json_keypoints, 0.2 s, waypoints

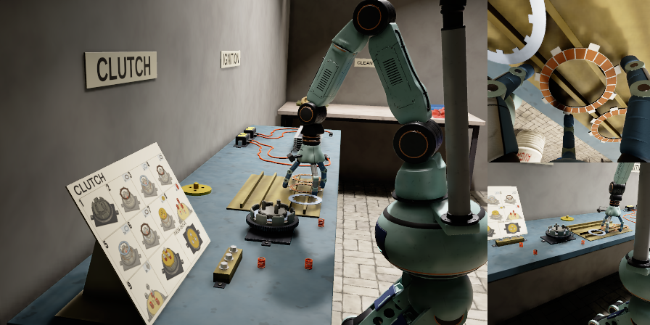R 272 -133 22, -2 0 -100, 27 -96 -1, 122, tips 0 -62 147, 73 42 145, -53 31 147. Base. Camera 290 1419 476, 13 -96 -24, -99 -14 3
{"arm": {"points": [274.1, -133.6, 141.8, 252.5, -64.7, 22.5, 290.6, -201.6, 21.1], "thumb": [0.0, -61.7, 147.0], "index": [72.9, 41.9, 145.5], "middle": [-53.2, 30.6, 146.9]}, "base": [0.0, 0.0, 0.000]}

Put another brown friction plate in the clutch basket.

{"arm": {"points": [273.2, -133.2, 141.4, 252.1, -64.6, 21.9, 290.3, -201.3, 21.0], "thumb": [0.0, -60.2, 147.0], "index": [72.9, 41.7, 145.3], "middle": [-51.4, 29.6, 146.9]}}
